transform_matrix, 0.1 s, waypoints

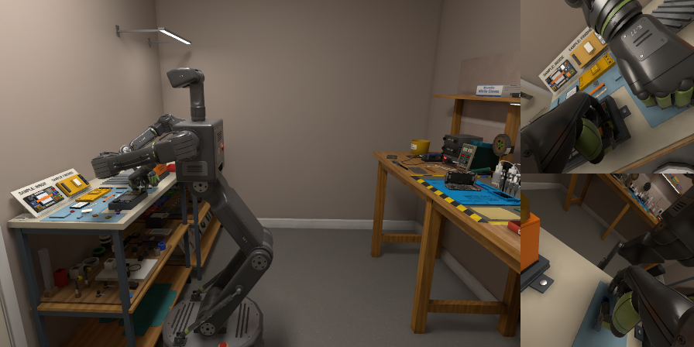R 353 -218 6, 0 -1 -100, -100 3 0, 9, tips 17 30 107, 18 64 107, 6 43 74, -10 40 66, -22 39 60. L 352 -81 27, -1 0 -100, -100 0 1, 3, tips 18 -34 106, 19 -58 108, 6 -45 63, -10 -43 56, -22 -42 51. Base. Camera -300 1425 518, 4 -97 -25, -100 -4 -1
right matrix: -0.035 -0.999 -0.004 0.353 -0.999 0.035 -0.010 -0.218 0.010 0.004 -1.000 0.006; gripper: 0.009; thumb: 0.017 0.030 0.107; index: 0.018 0.064 0.107; middle: 0.006 0.043 0.074; ring: -0.010 0.040 0.066; little: -0.022 0.039 0.060
left matrix: 0.001 -1.000 -0.005 0.352 -1.000 -0.001 0.005 -0.081 -0.005 0.005 -1.000 0.027; gripper: 0.003; thumb: 0.018 -0.034 0.106; index: 0.019 -0.058 0.108; middle: 0.006 -0.045 0.063; ring: -0.010 -0.043 0.056; little: -0.022 -0.042 0.051
base: 0.000 0.000 0.000

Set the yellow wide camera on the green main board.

right matrix: -0.025 -1.000 -0.002 0.353 -1.000 0.025 -0.006 -0.218 0.006 0.002 -1.000 0.006; gripper: 0.008; thumb: 0.018 0.030 0.107; little: -0.021 0.039 0.060
left matrix: -0.003 -1.000 -0.008 0.352 -1.000 0.003 0.006 -0.081 -0.006 0.008 -1.000 0.028; gripper: 0.008; thumb: 0.018 -0.030 0.107; index: 0.018 -0.061 0.108; ring: -0.010 -0.044 0.056; little: -0.021 -0.042 0.051
